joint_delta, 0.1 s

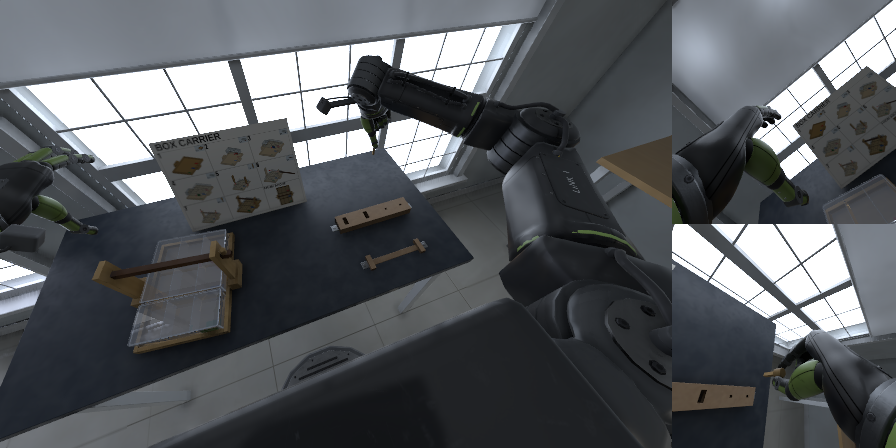R joints 86 44 -81 87 47 -93 55, 591 -324 287, -12 -28 -95, 93 -37 -1, 4, tips 15 32 124, 16 58 126, 7 44 66, -10 41 59, -22 40 54. L joints 55 84 -52 124 39 -34 53, 521 305 358, 56 -12 -82, -80 17 -57, 96, tips 15 20 118, 21 -114 120, 4 -114 121, -13 -115 117, -28 -112 97. Torso joints 461. Base. Camera 93 -29 660, 56 -20 -81, -34 -94 0

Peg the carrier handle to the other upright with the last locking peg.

R501499500501500498501496t501508498i501492498m500500500r500500500l500500500 L499502500499501503500500t500500501i500500500m500500500l500499499 B497524506
